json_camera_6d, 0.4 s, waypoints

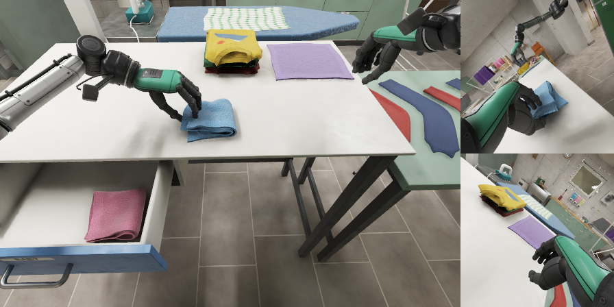R 312 -189 517, -11 49 86, -18 -86 47, 22, tips 15 28 124, 21 65 126, 4 65 126, -12 67 122, -28 69 109. L -107 -96 541, 39 59 71, -92 26 29, 24, tips 15 -28 125, 21 -67 126, 4 -67 125, -13 -67 122, -27 -69 109. Base. Head 0 42. Camera 1283, 0 -65 -76
{"right": {"position": [0.312, -0.189, 0.517], "rotation": [-0.978, 0.102, -0.180, -0.177, -0.864, 0.472], "gripper": 0.022, "thumb": [0.015, 0.028, 0.124], "index": [0.021, 0.065, 0.126], "middle": [0.004, 0.065, 0.126], "ring": [-0.012, 0.067, 0.122], "little": [-0.028, 0.069, 0.109]}, "left": {"position": [-0.107, -0.096, 0.541], "rotation": [0.007, 0.766, -0.642, -0.921, 0.256, 0.295], "gripper": 0.024, "thumb": [0.015, -0.028, 0.125], "index": [0.021, -0.067, 0.126], "middle": [0.004, -0.067, 0.125], "ring": [-0.013, -0.067, 0.122], "little": [-0.027, -0.069, 0.109]}, "base": [0.000, 0.000, 0.000], "head": [-0.002, 0.734]}

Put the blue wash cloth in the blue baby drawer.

{"right": {"position": [0.312, -0.189, 0.517], "rotation": [-0.978, 0.102, -0.180, -0.177, -0.864, 0.472], "gripper": 0.023, "thumb": [0.015, 0.028, 0.124], "index": [0.021, 0.065, 0.126], "middle": [0.004, 0.065, 0.125], "ring": [-0.012, 0.067, 0.122], "little": [-0.028, 0.068, 0.109]}, "left": {"position": [-0.120, -0.100, 0.535], "rotation": [0.033, 0.766, -0.641, -0.938, 0.246, 0.245], "gripper": 0.027, "thumb": [0.015, -0.026, 0.124], "index": [0.021, -0.068, 0.125], "middle": [0.004, -0.068, 0.125], "ring": [-0.013, -0.068, 0.122], "little": [-0.027, -0.071, 0.109]}, "base": [0.000, 0.000, 0.000], "head": [-0.003, 0.734]}
